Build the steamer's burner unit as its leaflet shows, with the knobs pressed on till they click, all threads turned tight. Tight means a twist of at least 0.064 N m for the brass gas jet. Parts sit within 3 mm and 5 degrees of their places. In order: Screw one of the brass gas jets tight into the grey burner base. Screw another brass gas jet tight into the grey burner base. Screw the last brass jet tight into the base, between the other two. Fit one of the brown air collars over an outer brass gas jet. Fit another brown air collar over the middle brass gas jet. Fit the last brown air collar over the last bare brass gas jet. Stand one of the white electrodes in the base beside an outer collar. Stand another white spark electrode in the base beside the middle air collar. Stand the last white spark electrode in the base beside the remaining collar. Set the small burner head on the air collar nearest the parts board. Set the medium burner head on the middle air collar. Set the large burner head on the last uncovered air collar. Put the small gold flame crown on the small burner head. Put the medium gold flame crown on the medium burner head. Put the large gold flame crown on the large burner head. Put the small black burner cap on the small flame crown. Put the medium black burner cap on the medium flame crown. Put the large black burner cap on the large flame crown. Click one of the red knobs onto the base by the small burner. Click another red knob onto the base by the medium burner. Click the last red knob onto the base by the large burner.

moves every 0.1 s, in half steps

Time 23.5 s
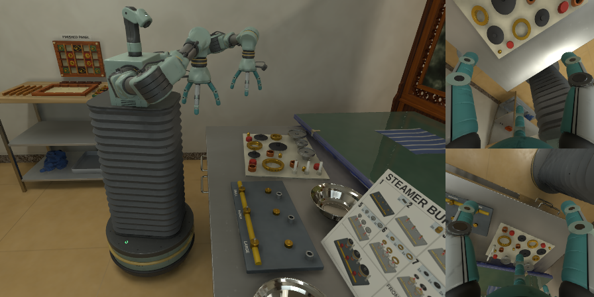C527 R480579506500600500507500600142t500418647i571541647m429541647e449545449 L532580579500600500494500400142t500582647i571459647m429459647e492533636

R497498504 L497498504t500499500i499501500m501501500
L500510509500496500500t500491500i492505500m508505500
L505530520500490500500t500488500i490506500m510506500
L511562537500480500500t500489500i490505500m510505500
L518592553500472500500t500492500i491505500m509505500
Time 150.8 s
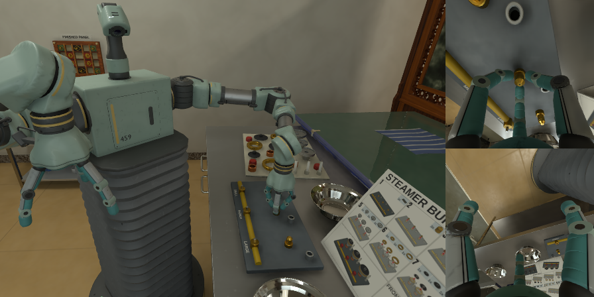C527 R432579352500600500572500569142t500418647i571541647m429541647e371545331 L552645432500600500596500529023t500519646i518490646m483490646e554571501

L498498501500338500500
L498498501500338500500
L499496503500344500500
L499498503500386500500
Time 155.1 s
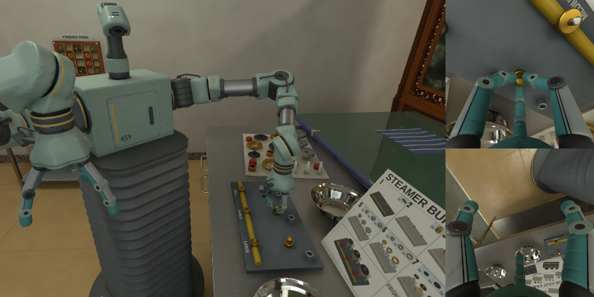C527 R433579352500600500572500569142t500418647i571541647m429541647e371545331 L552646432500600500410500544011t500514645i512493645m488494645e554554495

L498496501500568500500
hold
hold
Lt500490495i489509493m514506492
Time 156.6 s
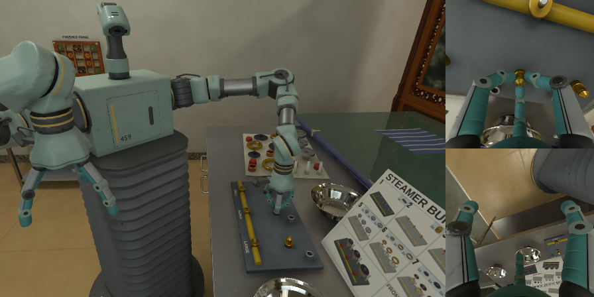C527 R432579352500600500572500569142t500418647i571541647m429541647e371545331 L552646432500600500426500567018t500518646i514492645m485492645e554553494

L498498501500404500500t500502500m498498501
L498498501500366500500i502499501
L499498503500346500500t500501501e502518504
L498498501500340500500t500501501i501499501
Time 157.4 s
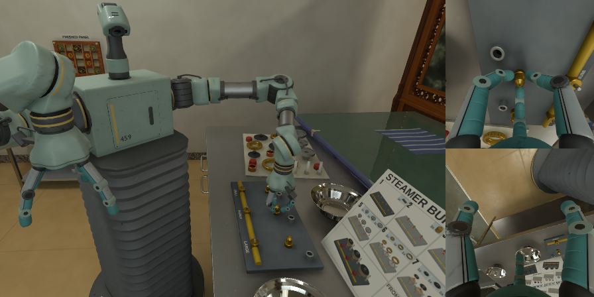C527 R432579352500600500572500569142t500418647i571541647m429541647e371545331 L552646432500600500431500428023t500520647i517490647m483490646e555559497

L499496503500336500500
L498498501500336500500
L498498501500336500500e500520500
L498498501500338500500
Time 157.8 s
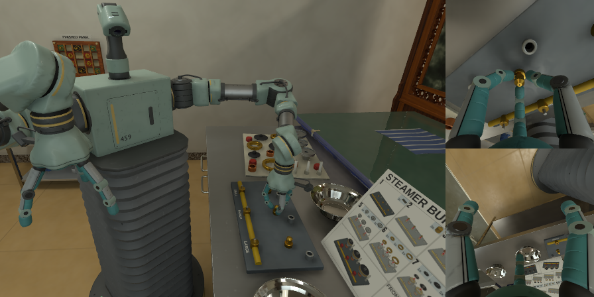C527 R433579352500600500572500569142t500418647i571541647m429541647e371545331 L552646432499600500512500401023t500520647i517490647m483490646e555563498

L498498501499338498500
L498498501500338500500
L498498501500338500500
L499496503500338500500
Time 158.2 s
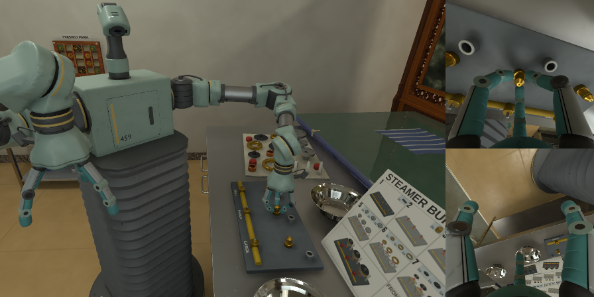C527 R432579352500600500572500569142t500418647i571541647m429541647e371545331 L552646432500600500583500445023t500520647i517490647m483490646e555566500

L499496503500336500500
L498496501500336500500
L498498501500336500500
L498498501500338500500e498524501
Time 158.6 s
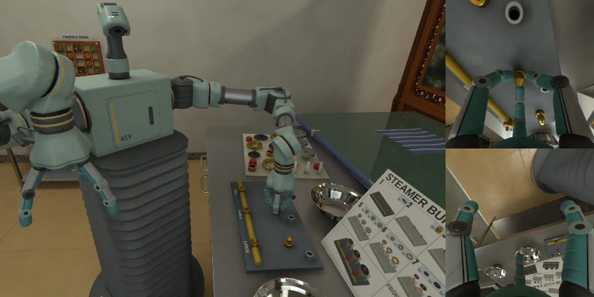C527 R432579352500600500572500569142t500418647i571541647m429541647e371545331 L552645432500600500598500518023t500520647i517490647m483490646e554571501

L499498503500338500500
L499498503500338500500
L498498501500346500500
L498498501500386500500
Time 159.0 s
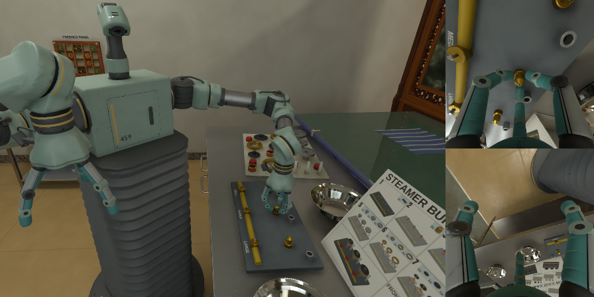C527 R432579352500600500572500569142t500418647i571541647m429541647e371545331 L552646432500600500550500586023t500520647i517490647m483490646e554575501

L498498501500432500500
hold
hold
hold
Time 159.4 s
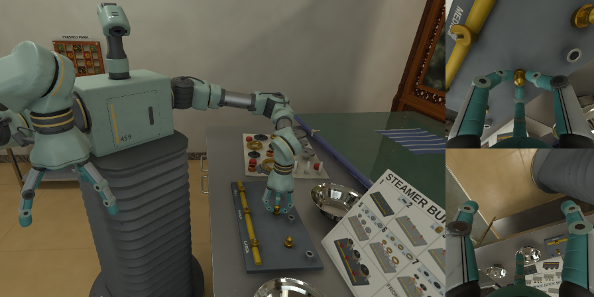C527 R432579352500600500572500569142t500418647i571541647m429541647e371545331 L552646432500600500523500597023t500520647i517490647m483490646e554576502

hold
Lt500495500i496503500m503502501
hold
Lt500495500i495503500m504502500
Lt500499499i498501499m502501499
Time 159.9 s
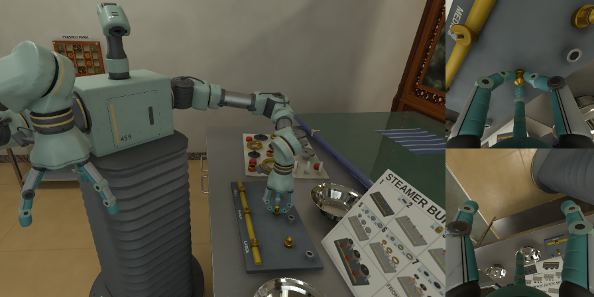C527 R432579352500600500572500569142t500418647i571541647m429541647e371545331 L552646432500600500523500597016t500516647i514492647m486492647e554576502

Lt500493496i492505495m508505495
Lt500490495i488507493m512507493
L500496500500508500500t500492496i490506494m510506495
L500496500500548500500t500491496i488507493m511506494
L500496500500594500500t500489495i486508492m512507493
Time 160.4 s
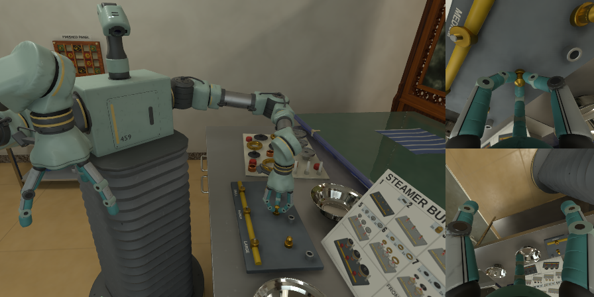C527 R433579352500600500572500569142t500418647i571541647m429541647e371545331 L552646432500600500528500596012t500514646i512493646m488493646e554576502

L498496501500632500500e504474489
L498496501500650500500t500488494i484510491m514509492
L500496500500656500500t500486493i483511489m516510490
L500496500500658500500t500485492i481512487m518511488
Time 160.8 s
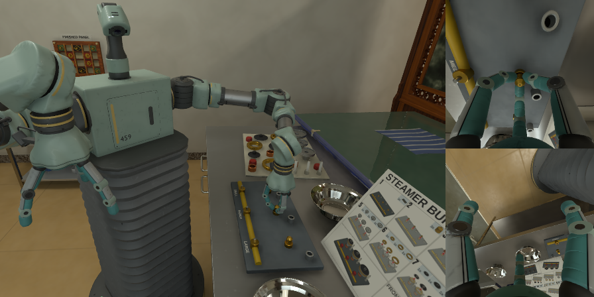C527 R432579352500600500572500569142t500418647i571541647m429541647e371545331 L551646432500600501585500552011t500514646i512493646m489493645e554572501

L500496500500660500500
L500496500498660501500
L500496500498660501500e502472490
L500494500498660501500
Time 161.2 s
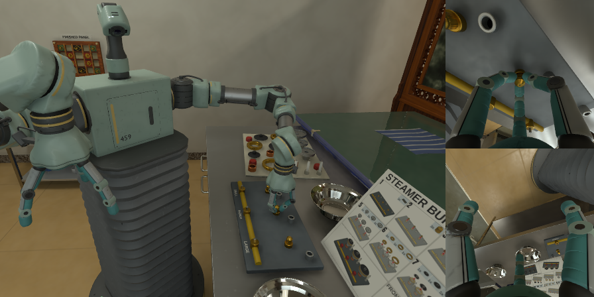C527 R432579352500600500572500569142t500418647i571541647m429541647e371545331 L552646432500600500595501470011t500514646i512493646m489493645e555568500

L500496500499660498500
L498496501499660498500
L498494501499660498500
L498494501500660500500
